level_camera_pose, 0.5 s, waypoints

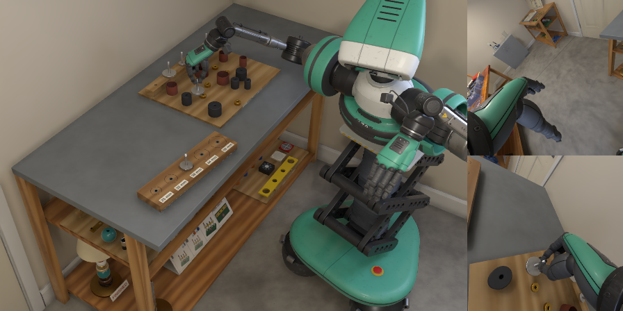R -123 1207 1742, -2 100 1, -96 -2 -26, 0, tips 15 37 124, 16 55 125, 6 45 63, -10 43 56, -22 42 51. L 380 1028 1051, 0 100 0, 73 0 69, 96, tips 15 12 123, 21 -106 124, 4 -106 125, -13 -107 122, -28 -104 102. Base. Camera 1337, 0 67 74, 100 -1 0
R469802686498600501404498474000t500500500i500500500m500500500r500500500l500500500 L595757513500600500573500569096t500500500i500500500m500500500r500500500l500500500 B500500500

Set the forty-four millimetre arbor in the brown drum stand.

R474802638496600501403496476000t501509497i501491496l501499501
